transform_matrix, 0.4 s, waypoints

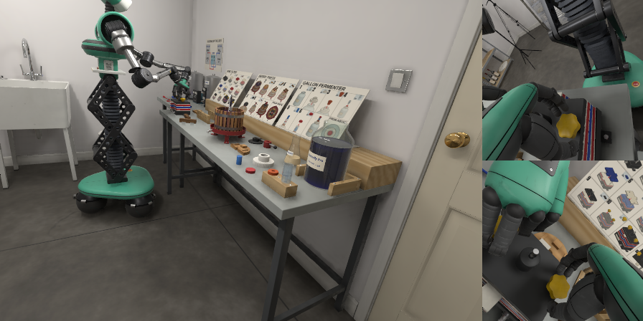R 465 -72 908, 0 -1 -100, 98 22 0, 46, tips 15 16 124, 24 76 125, 6 77 126, -10 42 58, -22 41 53. L 466 60 906, 1 0 -100, 84 54 0, 46, tips 16 -15 125, 24 -77 126, 6 -77 125, -10 -40 59, -22 -41 53. Base. Camera -156 -1998 1184, 50 79 -35, 86 -50 10
right matrix: -0.215 0.977 0.002 0.465 0.977 0.215 -0.007 -0.072 -0.008 0.000 -1.000 0.908; gripper: 0.046; thumb: 0.015 0.016 0.124; index: 0.024 0.076 0.125; middle: 0.006 0.077 0.126; ring: -0.010 0.042 0.058; little: -0.022 0.041 0.053
left matrix: -0.545 0.839 0.008 0.466 0.839 0.545 -0.003 0.060 -0.007 0.005 -1.000 0.906; gripper: 0.046; thumb: 0.016 -0.015 0.125; index: 0.024 -0.077 0.126; middle: 0.006 -0.077 0.125; ring: -0.010 -0.040 0.059; little: -0.022 -0.041 0.053
base: 0.000 0.000 0.000

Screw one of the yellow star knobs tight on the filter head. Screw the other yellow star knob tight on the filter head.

right matrix: -0.900 0.436 0.009 0.465 0.436 0.900 -0.002 -0.073 -0.009 0.002 -1.000 0.908; gripper: 0.047; thumb: 0.015 0.015 0.124; index: 0.024 0.077 0.125; ring: -0.010 0.040 0.065; little: -0.021 0.039 0.059
left matrix: -0.995 0.095 0.006 0.466 0.095 0.995 -0.005 0.062 -0.007 -0.005 -1.000 0.907; gripper: 0.048; thumb: 0.015 -0.015 0.125; index: 0.023 -0.078 0.126; middle: 0.006 -0.078 0.125; ring: -0.010 -0.040 0.063; little: -0.021 -0.039 0.059
